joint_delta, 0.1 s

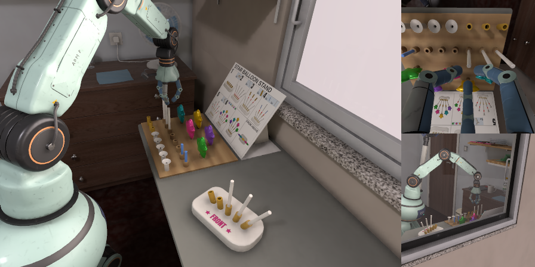R joints -15 32 85 -3 55 -13, 526 147 179, 0 0 -100, 87 50 0, 24, tips 0 -20 147, 18 10 146, -18 10 146. Torso joints 258. Base. Camera -148 -546 652, 66 51 -56, 62 -78 3

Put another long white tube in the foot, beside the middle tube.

R499506500503490503501i501500500m499500500 B500500500
